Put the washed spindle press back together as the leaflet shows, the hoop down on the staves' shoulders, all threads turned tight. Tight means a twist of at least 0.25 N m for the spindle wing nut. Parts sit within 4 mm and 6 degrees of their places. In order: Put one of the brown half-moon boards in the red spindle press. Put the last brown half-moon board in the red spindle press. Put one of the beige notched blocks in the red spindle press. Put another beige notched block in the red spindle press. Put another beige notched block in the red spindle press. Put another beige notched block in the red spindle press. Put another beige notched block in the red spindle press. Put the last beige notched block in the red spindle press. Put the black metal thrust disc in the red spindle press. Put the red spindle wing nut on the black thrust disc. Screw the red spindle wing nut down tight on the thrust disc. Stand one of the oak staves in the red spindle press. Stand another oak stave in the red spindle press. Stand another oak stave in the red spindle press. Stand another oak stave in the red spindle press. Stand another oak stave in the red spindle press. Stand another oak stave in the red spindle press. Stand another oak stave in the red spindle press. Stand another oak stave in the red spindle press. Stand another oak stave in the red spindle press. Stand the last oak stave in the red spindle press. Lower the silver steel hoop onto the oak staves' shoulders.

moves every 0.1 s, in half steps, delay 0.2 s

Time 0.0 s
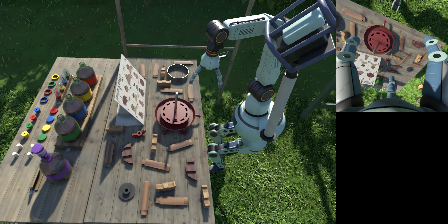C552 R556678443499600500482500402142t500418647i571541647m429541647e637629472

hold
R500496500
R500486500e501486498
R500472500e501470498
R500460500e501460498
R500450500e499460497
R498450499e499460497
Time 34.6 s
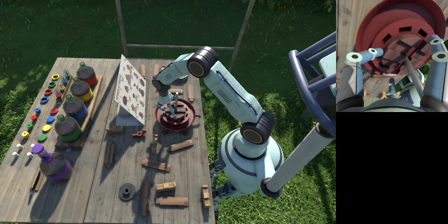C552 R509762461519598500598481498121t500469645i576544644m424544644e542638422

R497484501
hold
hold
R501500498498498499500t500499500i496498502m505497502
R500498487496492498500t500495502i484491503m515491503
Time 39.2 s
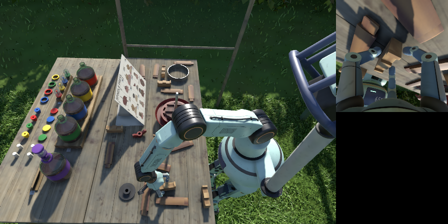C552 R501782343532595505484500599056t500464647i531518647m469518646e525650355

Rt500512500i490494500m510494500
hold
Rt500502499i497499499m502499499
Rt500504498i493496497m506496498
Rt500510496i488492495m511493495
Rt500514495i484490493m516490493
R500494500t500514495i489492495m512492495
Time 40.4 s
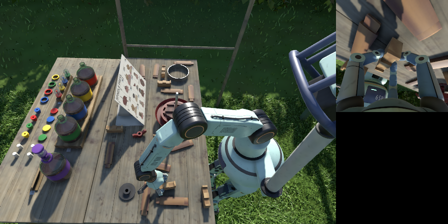C552 R500779343533594504485501599026t500473646i513512643m487512643e526648355

R472408507487514494500i497493497m503493497
R472412507487514498500
R477430507488510501500t500513496i498493498m502493498
R485454504491508500500m501493498
R490474502i499493498
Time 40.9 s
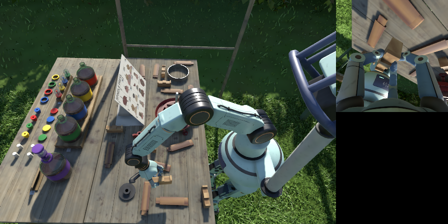C552 R494756344536593491495511599025t500473646i512512643m488512643e531637363

Rt500512495m500493498
R498498499499500502500t500511496i501494499m499494499
R500500500i502494500m498494500
R500500500500500500500t500510496i500495499m500496499
R500500500
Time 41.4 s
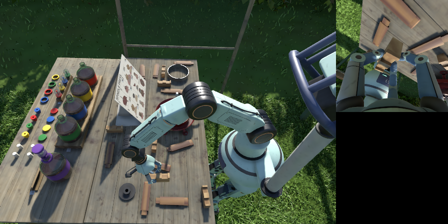C552 R492749345535593486499515599025t500473647i512512643m487512643e533633365

B500498500
B500495500
Rt500511496i498494498m501494498 B500492500
Rm502494498 B500489500
Rt500512496 B500486500
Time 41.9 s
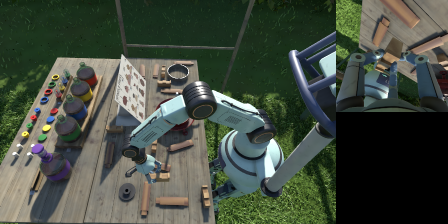C552 R492749346535593486499515599026t500473647i512512643m487512643e533633366

Ri498494498 B500483500
B500481500
B500479500
B500477500
B500475500
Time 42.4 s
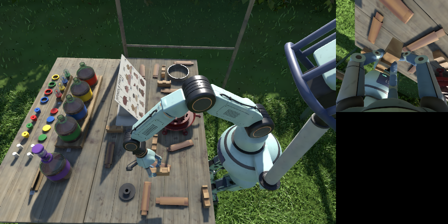C552 R492749354535593486499515599025t500473647i512512643m487512643e533633374

Rt500511496i499494499m501494499 B499472500
B499470500
B500469500
B500467500
Rt500510496i500495499m500495499 B500466500
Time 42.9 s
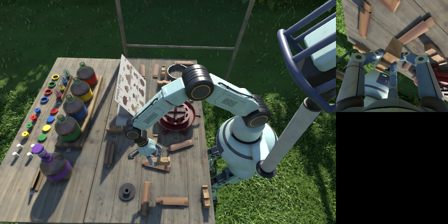C552 R492749368535593486499515599025t500473647i512512643m487512643e533633389

B500464500
Rm499495499 B500464500
B500462500
Rm500494499 B500461500
B499461500
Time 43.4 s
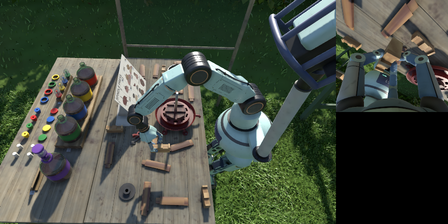C552 R493749387535593486499515599026t500473647i512512643m487512643e533633408

Rt500511496i499494498m502494498 B499461500
B500460500
B500461500
Rm501495499 B500461500
B500461500
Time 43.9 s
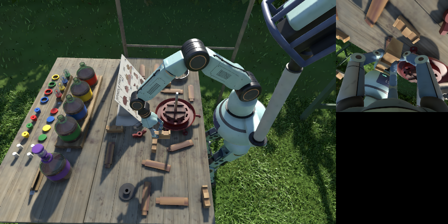C552 R493749409535593486499515599025t500473647i512512643m487512643e534633429

B500462500
B499463500
B499464500
B500465500
B500467500
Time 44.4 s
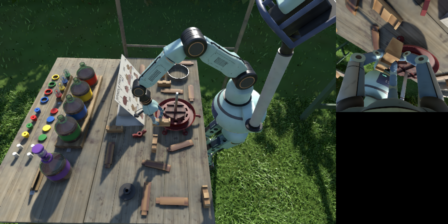C552 R493749430535593486499515599025t500473647i512512643m487512643e534633451

B500468500
B500470500
B500472501
B500474501
B500475500
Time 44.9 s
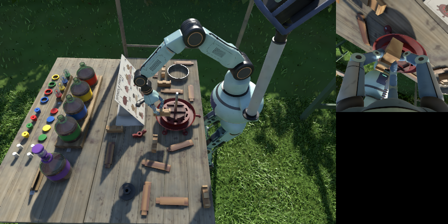C552 R494749448535593486499515599025t500473647i512512643m487512643e535633469

B500478499
B500481500
B499483500
B499486500
B500489500
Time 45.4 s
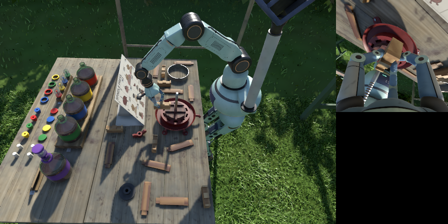C552 R494749461535593486499515599025t500473647i512512643m487512643e535633481

B500491500
B500494500
B500497500
hold
hold
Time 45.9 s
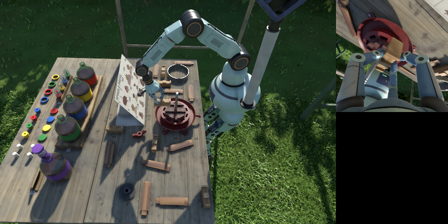C552 R494749467535593486499515599025t500473647i512512643m487512643e535633487

hold
hold
R504496511503500508500
R508494520503500517500
R519490529502504523500
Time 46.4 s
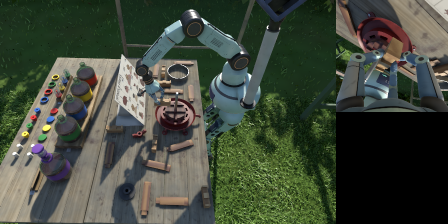C552 R494749467535593486499515599025t500473647i512512643m487512643e535633487

R532486535501506525500
R548490530499506515500
R560498518496506500500
R560512500491504482500
R554522489489502472500
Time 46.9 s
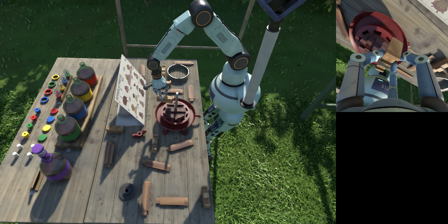C552 R501747474518597487500514599025t500473647i512512643m487512643e546621492

R541530484492500476500
R528530487494500484500
R516522490
R505514494499500497500
R501508498
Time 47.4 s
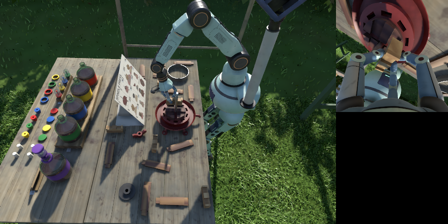C552 R513752472533592480504520598025t500473647i512512643m487512643e542625492

hold
hold
Ri499495499m501494498
hold
R500500500
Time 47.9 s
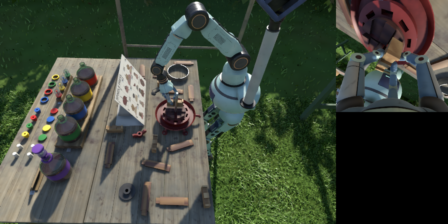C552 R515755471535591479505521598025t500473647i512512643m487512643e541626492

hold
hold
R506504496497500496500
R510508494496498494500
R507506495
R502504496499500497500
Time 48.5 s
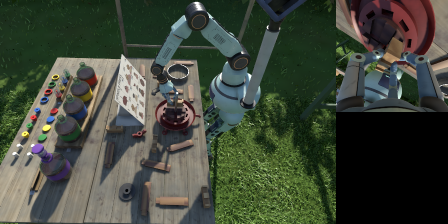C552 R515756471536591478505522598025t500473647i512512643m487512643e540627492

R501506498
R502510501
R500508504
R499504506
R500504504506500501500
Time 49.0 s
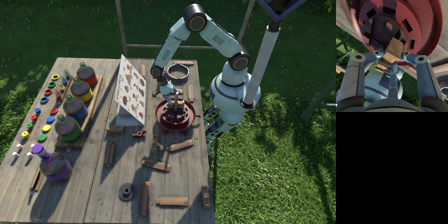C552 R517758470538590477505522597025t500473647i512512643m487512643e539628491

R501506498513500500500
R500508491520500501500i498494499m502494499
R500508487522500500500
R500504491516500499500
hold
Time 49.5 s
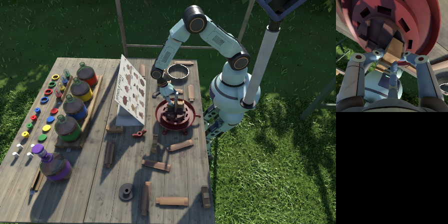C552 R516760470538591485505514599025t500473647i512512643m487512643e538629489

Rt500510496i500495499m500495499
hold
Rt500492500i504502499m496502499
Rt500493499
Rt500493499
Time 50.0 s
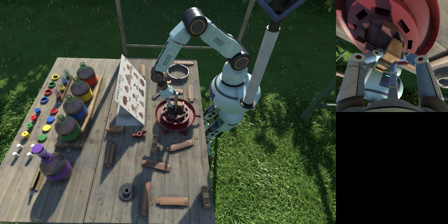C552 R516760470538592492505507600025t500473647i512512643m487512643e538630486

Rt500497500i504502499m496502499
Rt500501501i508502502m492502502
Ri509502503m491502503
Ri509502503m491502503
Rt500501500i509503502m491503502
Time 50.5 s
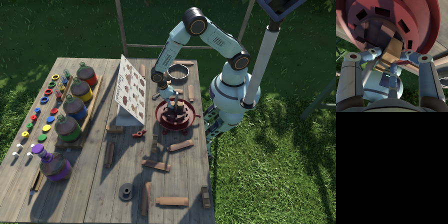C552 R516760470538592492505507600039t500465646i518515642m481515642e538630486

Rt500501500i507502502m491504502
Ri506502502m492504501
R500502500i507502502
Ri509502502
Ri510502502
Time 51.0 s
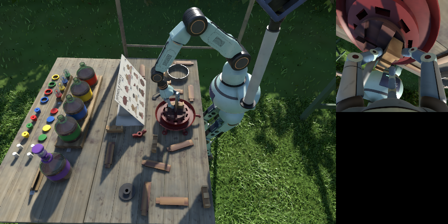C552 R516760470538592492505507600052t500468647i527517645m467519646e538630486

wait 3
Ri509503501
Ri508504501
hold
Ri506505502
Ri504504502
Ri503504502
Ri502504502
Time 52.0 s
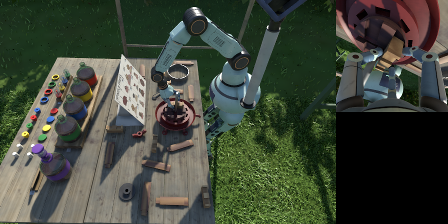C552 R516760469538592492505507600056t500468647i530517645m465521646e539630486

Ri501503502
hold
Ri503502502
Ri504502502
R502500501i506502502
R503492499i507502502
R501480498i509503501
R498466499i506502501
R496454503i499500500
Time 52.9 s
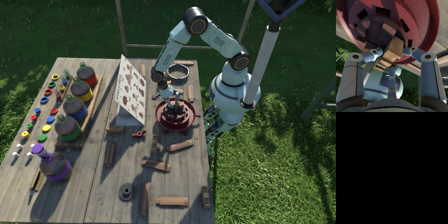C552 R517759469538592492505507600057t500468647i531518647m465521646e539629486

R499448506i496499499
R496456518503500499500i495498499
R491472538
R485492559504498500500
R479512581504498500500
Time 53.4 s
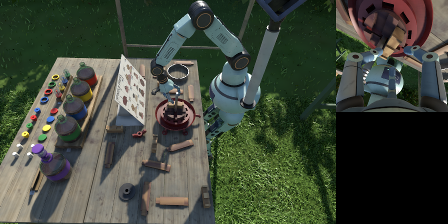C552 R516747471538592492505506600058t500468647i533519647m465521646e545622488

R477526593504498500500
R476534600506498501500
R477538602508498502500
R479538603505498503500
R478538600505496504500
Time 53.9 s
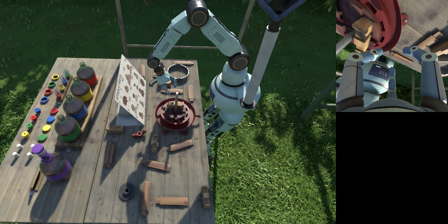C552 R510751493538592496504502600057t500468647i531518647m465521646e541625497

R478538600505496504500
R476540600505498504500
R474542599502500505500
R473540592500500504500
R472536580500498504500
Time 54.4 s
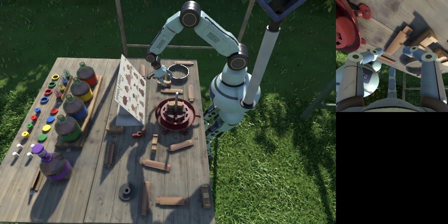C552 R504761521536593500502499600057t500468647i531518647m465521646e534635511

R477528560500498504500
R484520541
R491510522499500502500
R498504508
hold
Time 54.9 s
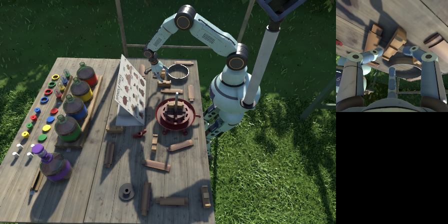C552 R498770541533594500502500600057t500468647i531518647m465521646e530645523

hold
hold
hold
R498506499t500496500m504497500
R497514501
R497526501
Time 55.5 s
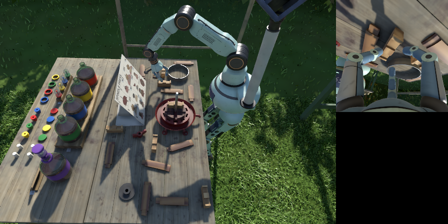C552 R498770542532595499502500600057t500468647i531518647m465521646e530645523

R497532501502498501500
R498536499
R498534499499500502500
R500528500
R500518500
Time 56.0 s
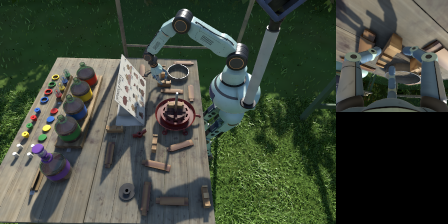C552 R497778542532595500501500600056t500464647i531518647m469518646e528650524

R500510500
hold
hold
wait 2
Rt500512500i490494500m510495500
hold
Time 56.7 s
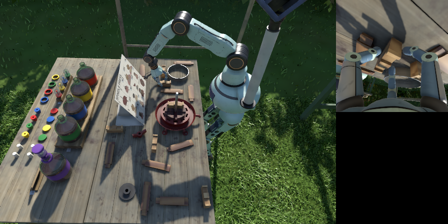C552 R497782542532595500501500600056t500464647i531518647m469518646e526654524

Rt500502500i498499500m501499500
Rt500503498i495497498m504497498
Rt500509496i490494495m510494496
Rt500515495i482490492m517490493
R500496500t500514495i487491494
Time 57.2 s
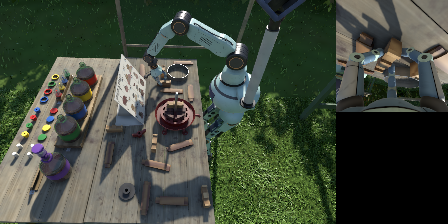C552 R497782542532595500501500600039t500472646i523514646m476514646e526654524

R500490500t500515495i493491497m507491497
R506480496501500498500t500514495i495492497m505492497
R512468493504500495500i495492497
R526456488505500494500t500513495
R540448482
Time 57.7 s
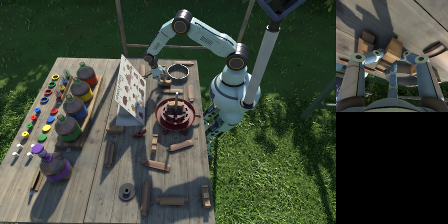C552 R498779542532595500501499600026t500473646i513512643m487512643e527652524

R552450481t500512495i497493497m503494497
R557456483497500501500t500512496i497494498m503494498
R548466488496500503500
R533476492496500503500
R520486496496500503500
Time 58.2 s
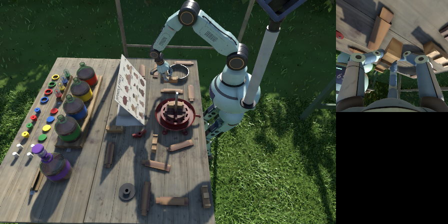C552 R510766537533594501501498600026t500473647i512512643m487512643e534637520

Rt500511496i498494498m502494498
Rt500510496i499494498m501495498
Ri500495499m501495499
hold
Ri498494498m502494498 B502498500
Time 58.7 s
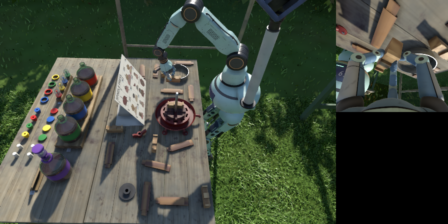C552 R514764537531595500501500600026t500473647i513512643m487512643e538632520

Rt500511496 B506491500
B513483499
R498502504 B518476498
B520473498
B519474499
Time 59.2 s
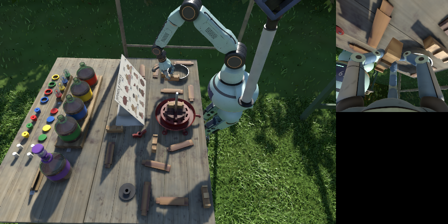C552 R510764541531595500501500600026t500473647i513512643m487512643e536632524

B516479499
B509488499
hold
hold
hold
